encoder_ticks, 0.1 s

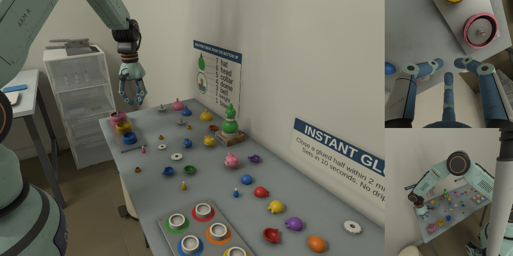R joints -48 37 88 -9 50 -61, 354 415 877, -1 -1 -100, -42 91 0, 23, tips 0 -20 146, 17 10 146, -17 9 146. Torso joints 239. Base. Camera 145 -501 1239, 38 79 -47, 89 -45 -4
1502,2472,3044,1944,2616,1350,23,0,-20,146,17,10,146,-17,9,146,239,0,0,2048

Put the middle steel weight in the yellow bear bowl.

1535,2534,2930,1952,2659,1306,23,0,-20,146,17,10,146,-17,10,146,239,0,0,2048
